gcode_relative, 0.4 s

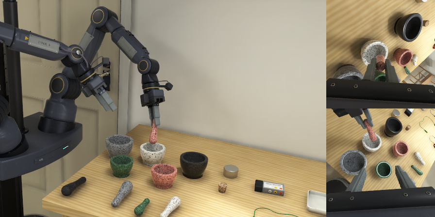R 426 19 236, 55 25 -80, 75 -57 34, 66. L 531 175 152, 37 -31 -88, 76 -45 48, 19. Camera 1241 -1147 747, -43 84 -34, 88 48 6

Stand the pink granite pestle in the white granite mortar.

T2 G91 G1 X0.2 Y0.6 Z-45.2 A0.5 B-0.4 C0.3 S0.4
